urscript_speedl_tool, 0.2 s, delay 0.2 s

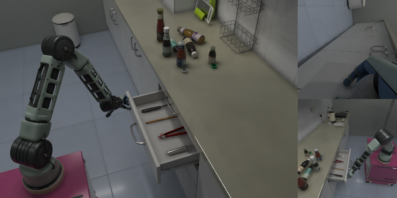R -192 1188 1302, 64 74 20, -31 0 95, 14, tips 14 20 105, 13 57 105, 6 37 62, -8 34 55, -18 32 50. Camera 1810, -4 66 75, 100 6 0

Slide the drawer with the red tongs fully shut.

speedl(in_tool([-0.161, -0.004, 0.153, 0.00, 0.00, 0.00]), a=5)
rq_move(210)
set_thumb([0.000, 0.000, 0.000])
set_index([0.000, 0.000, 0.000])
set_middle([0.000, 0.000, 0.000])
set_ring([0.000, 0.000, 0.000])
set_little([0.000, 0.000, 0.000])
